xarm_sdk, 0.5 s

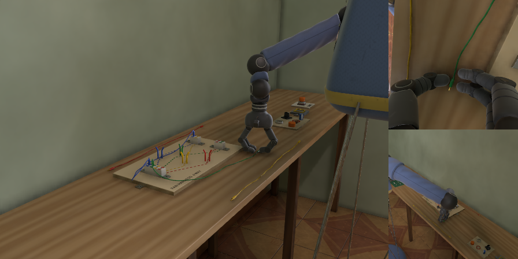R 560 -413 6, -1 1 -100, 97 22 0, 15, tips 0 -19 157, 15 18 159, -15 18 159. Base. Camera -66 1033 604, 52 -80 -31, -84 -54 0
arm.set_servo_cartesian([559.5, -412.7, 5.9, -179.7, -0.4, 102.9])
arm.set_gripper_position(83)
arm.move_thumb(0.0, -19.1, 157.0)
arm.move_index(15.2, 18.4, 159.1)
arm.move_middle(-15.2, 17.9, 159.2)
base.move(0.0, 0.0, 0.0)

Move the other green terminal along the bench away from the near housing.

arm.set_servo_cartesian([559.9, -412.9, -2.3, -180.1, -0.2, 102.9])
arm.set_gripper_position(79)
arm.move_thumb(0.0, -16.8, 158.7)
arm.move_index(15.2, 16.5, 160.3)
arm.move_middle(-15.2, 16.1, 160.2)
